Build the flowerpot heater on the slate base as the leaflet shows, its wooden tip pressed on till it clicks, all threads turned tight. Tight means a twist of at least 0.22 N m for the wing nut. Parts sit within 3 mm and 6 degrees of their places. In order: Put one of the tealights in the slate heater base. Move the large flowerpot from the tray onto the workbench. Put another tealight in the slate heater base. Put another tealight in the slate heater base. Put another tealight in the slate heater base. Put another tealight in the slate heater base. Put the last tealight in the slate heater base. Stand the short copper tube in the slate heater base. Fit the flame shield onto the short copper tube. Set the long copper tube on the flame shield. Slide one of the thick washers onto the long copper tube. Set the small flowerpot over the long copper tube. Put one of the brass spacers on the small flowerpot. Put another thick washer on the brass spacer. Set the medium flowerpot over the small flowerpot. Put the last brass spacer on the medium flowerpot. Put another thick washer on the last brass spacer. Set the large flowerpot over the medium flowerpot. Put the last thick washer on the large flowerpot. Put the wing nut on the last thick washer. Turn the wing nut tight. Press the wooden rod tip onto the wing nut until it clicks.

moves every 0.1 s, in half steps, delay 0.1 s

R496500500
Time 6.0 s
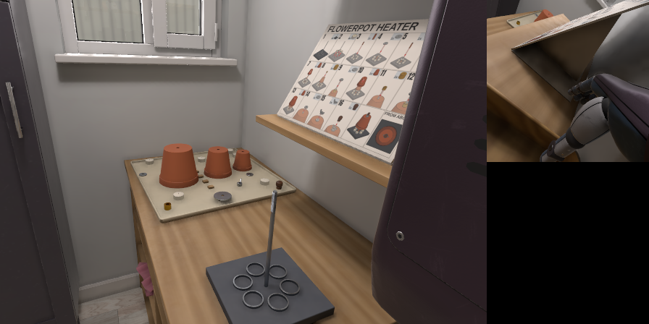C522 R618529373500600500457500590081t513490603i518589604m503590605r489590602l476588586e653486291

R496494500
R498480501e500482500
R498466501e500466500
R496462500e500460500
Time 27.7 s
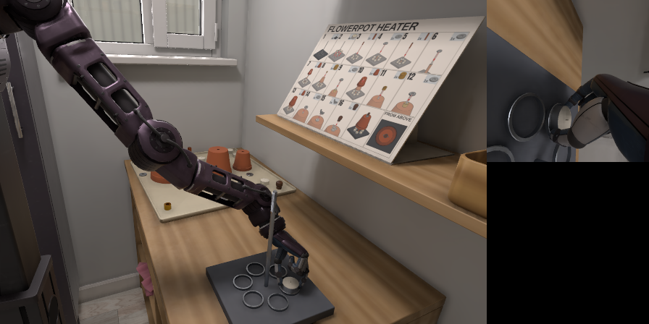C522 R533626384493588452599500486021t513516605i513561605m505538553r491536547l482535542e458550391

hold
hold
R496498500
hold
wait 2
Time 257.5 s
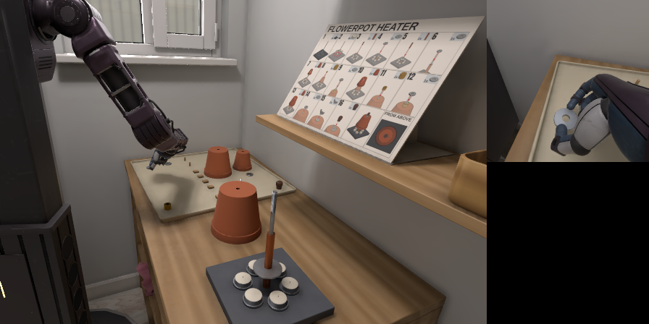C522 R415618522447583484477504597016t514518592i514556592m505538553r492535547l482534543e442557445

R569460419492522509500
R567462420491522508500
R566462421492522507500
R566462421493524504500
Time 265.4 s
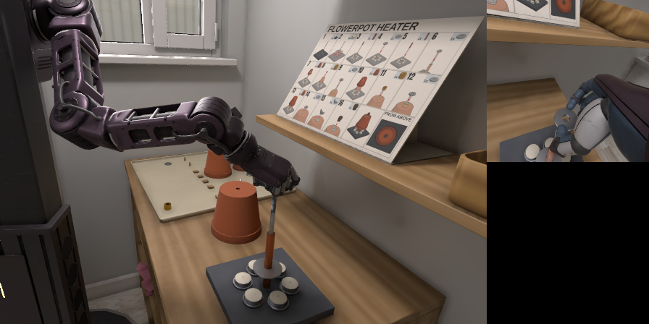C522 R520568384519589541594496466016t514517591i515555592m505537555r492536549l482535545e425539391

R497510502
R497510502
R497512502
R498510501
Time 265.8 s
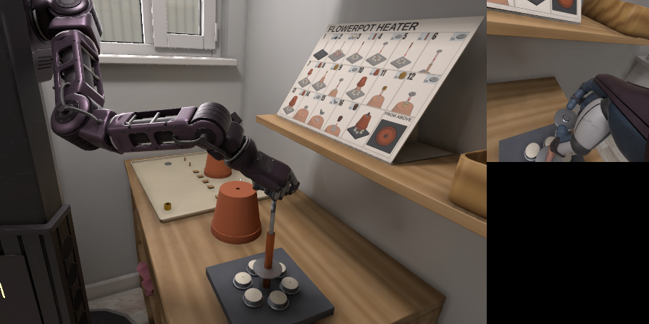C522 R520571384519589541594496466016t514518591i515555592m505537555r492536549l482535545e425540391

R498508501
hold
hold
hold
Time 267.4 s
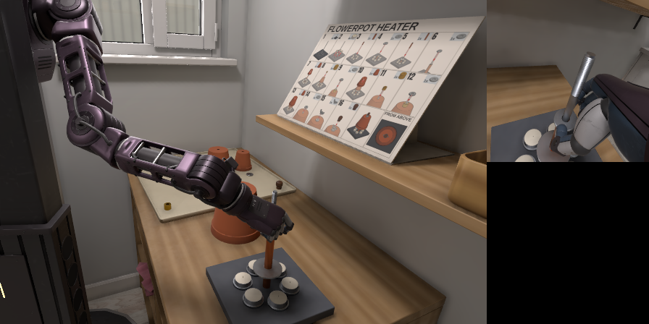C522 R520594384521589541594494465016t514518591i514555593m505537553r492536547l481535543e427546398

Rl501499501
hold
hold
R497496502t500501500i501497499
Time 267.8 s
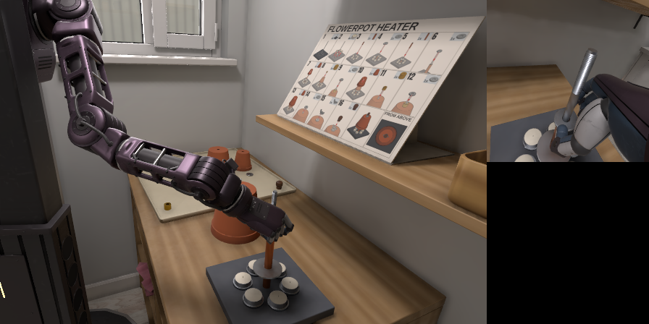C522 R520594384521589541594494465016t514518590i515555592m505537554r492536548l482534544e427546398

Rt500500501i500499500
R497496502t500498500i500502500
R496494500t499495500i499505500
R494486494t498494499i499511499m500500502r500500501l500500501
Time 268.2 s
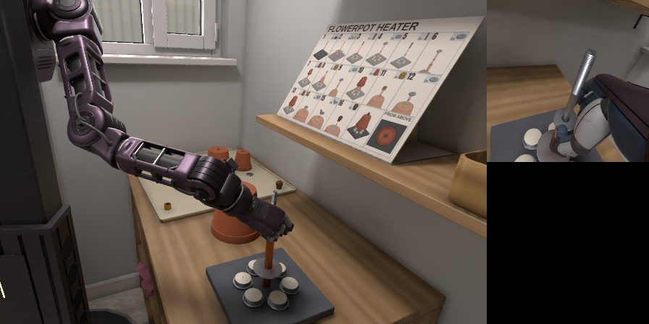C522 R520594384521589541594494465017t514517591i515556592m505537554r492536548l482534544e427546398

R492476486t500498499i499508499m500499504l500500502
R483470470m500500505r500497503l500499503
R477470460t501501500m500500505r500498504
R477476463m500500504r500499502l500500502
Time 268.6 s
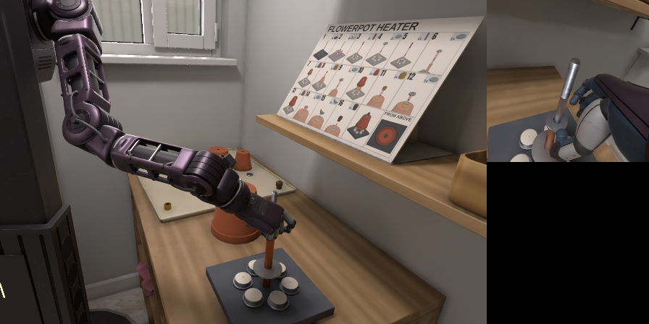C522 R518590381521589541594494465025t513513590i514565592m505537558r492535550l482534546e426544396

R481484471r500500502l500500502
R488490486r500500502
hold
Rr500500502l500500501
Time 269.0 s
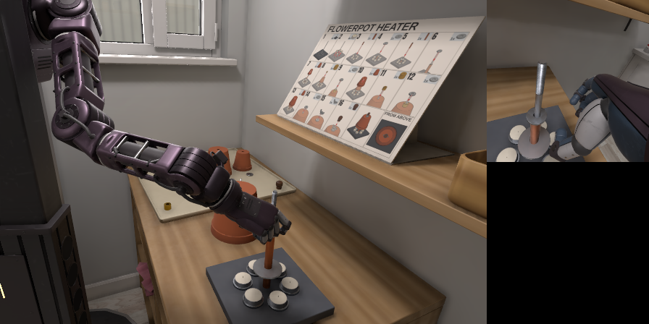C522 R515587374521589541594494465025t514513590i514565591m505537562r492534553l482533548e424542393

Rl501499501
hold
Rt500500501i500501502m500500501
Rt500496507i500506508m500501510r500499504l500500501
Rt502488512i501515512m499508527r499502523l501497510
Rt500481512i503518510m498532539r497523542l499508532
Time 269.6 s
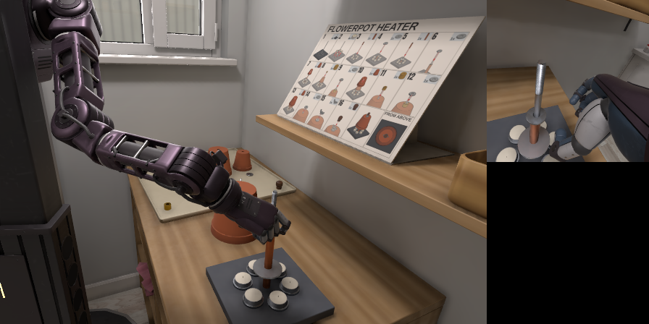C522 R515586374521589541594494465027t514513593i513568595m505537565r492533556l482533550e424542393

Rt500481506i504513505m499550531r497550541l494535539
Rt498488500m499537514r498549522l493553524
Ri502503499m500522501r501529505l495543505
R498498501m500510499r501514498l499524494
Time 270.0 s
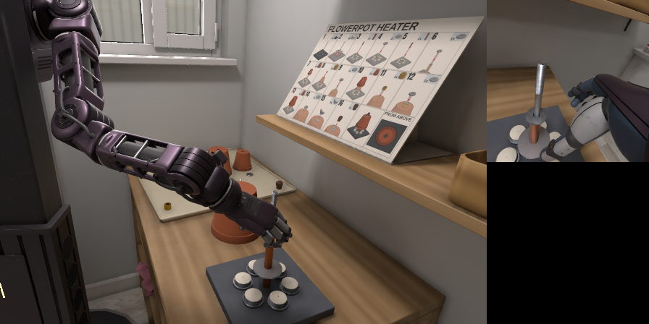C522 R515587374521589541594494465080t514491604i517587605m503580606r489575604l478563592e424542393

Rr500508498
Rt500501501i500500501m500501500r500503499l500503498
R498488513
R499474523500498500500
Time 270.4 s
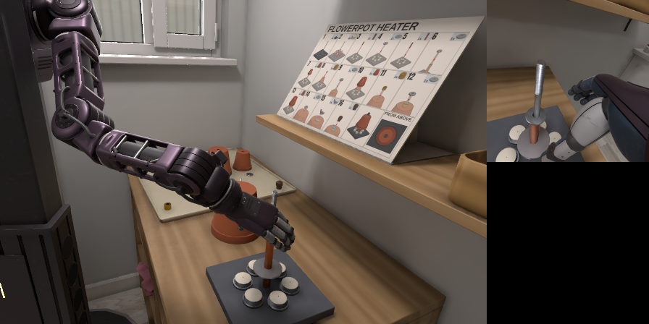C522 R515587374521589541594494465081t513490603i518589604m503589605r490589602l477586587e424542393

R498456538501496502500m500499500
R501440550501496502500e489500497
R504430560501496502500
R504426564501496502500
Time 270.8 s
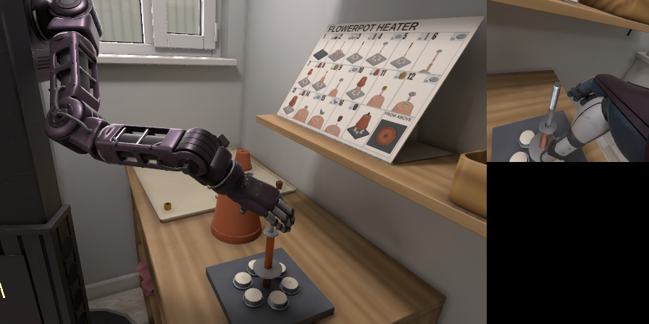C522 R515578381520589542594495467081t513491604i518586605m503588605r490588602l477584588e421542392

R503424565501494502500
R503422565501494502500
R503424565501494502500
R503424565504494502500
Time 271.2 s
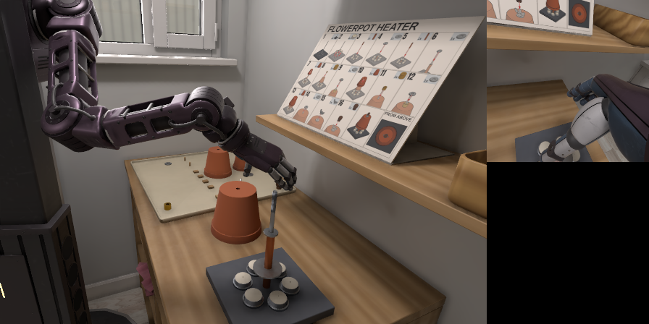C522 R517563394517589542595496470081t513491604i518586605m503588605r490588602l477584588e421540390

R503428563
R503430558501496502500
R502444547501496502500
R501460534
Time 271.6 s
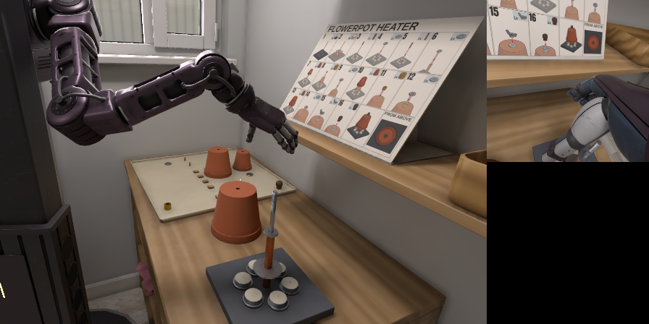C522 R518548407515589544596498472081t513491604i518586605m503588605r490588602l477584588e426535388

R499478519
R498490508500498500500
hold
hold
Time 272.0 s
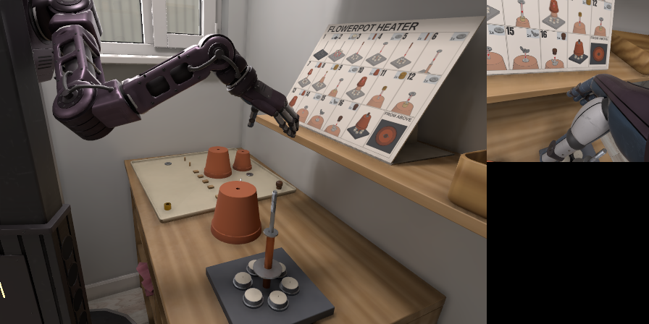C522 R518542411514589544596498474081t513491604i518586605m503588605r490588602l477584588e429533388

R497502502e503508505
R497510502e503518505
R497522502e502526503
R498536501e501536502
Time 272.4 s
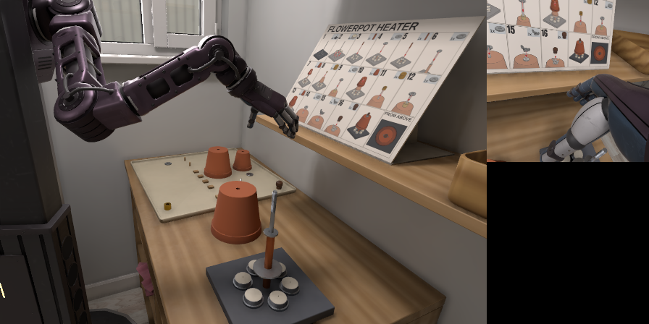C522 R518543411513589544597498474081t513491604i518586605m503588605r490588602l477584588e429535388

R498548501e498544501
R497552502e498548501
R497546502e500546500
R498544504e501546502
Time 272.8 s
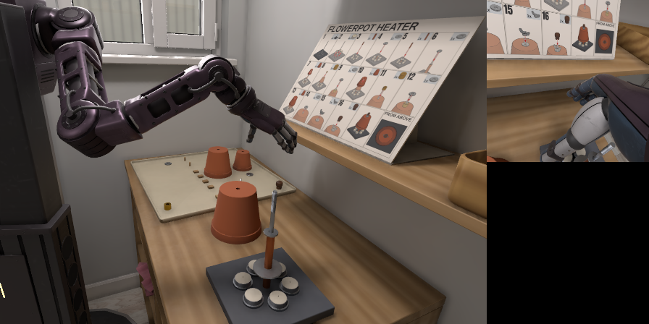C522 R518553411513589544597498474081t513491604i518586605m503588605r490588602l477584588e429544389

R499542503e503542501
R498540501e503542501
R497540502e500544500
R497542502e500544500
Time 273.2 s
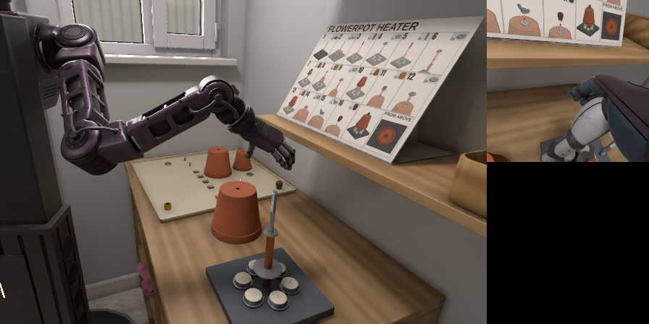C522 R518562411513589544597498474081t513491604i518586605m503588605r490588602l477584588e429553389

R497542502e500544500
R498540501e502542499
R498536501e503540498
R497528502e503534498
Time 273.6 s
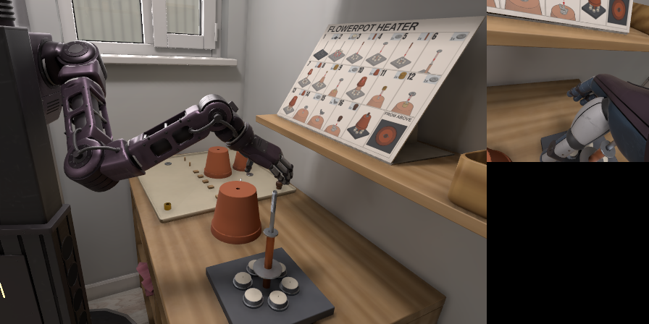C522 R518571411513589544597498474081t513491604i518586605m503588605r490588602l477584588e429562389

R498512504e503518498
hold
hold
hold
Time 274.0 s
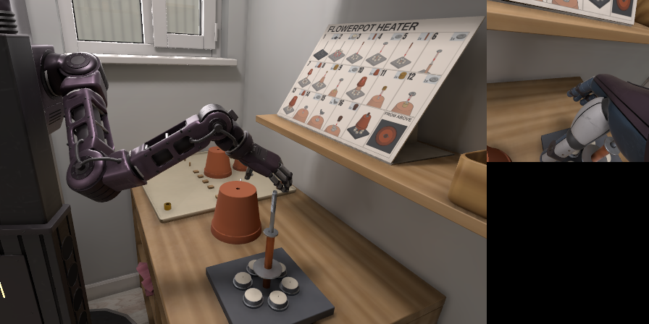C522 R518575411513589544597498474081t513491604i518586605m503588605r490588602l477584588e429566388

hold
R493504520500498500500
R488510544500494500500
R482516570500492500500
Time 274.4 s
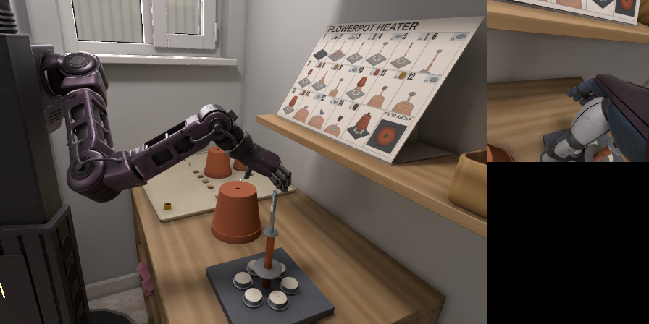C522 R517576414513589544597498475081t513491604i518586605m503588605r490588602l477584588e429567389

R477520589501490502500e501516513
R474522600501486502500e502508508
R471522604503486501500e506514515
R472522605503486501500e513510515
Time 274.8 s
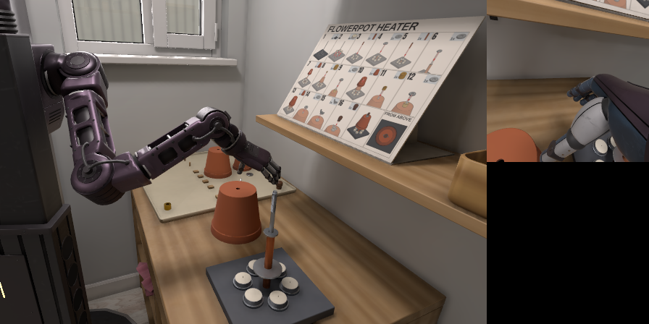C522 R513580432509589545599499483081t513491604i518586605m503588605r490588602l477584588e429570391

R473524607501486502500e520504514
R473524607501486502500e523510524
R472524605503486501500e522522536
R472522605503486501500e529512532
